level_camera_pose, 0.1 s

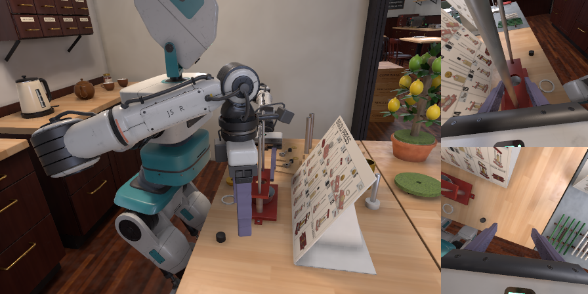R 23 348 456, 0 100 0, 3 0 -100, 96. L 112 481 816, -16 61 -77, -98 0 21, 58. Base. Camera 571, -2 41 91, 100 6 0
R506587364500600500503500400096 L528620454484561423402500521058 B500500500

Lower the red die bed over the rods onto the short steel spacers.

L528620454484561423402500521045
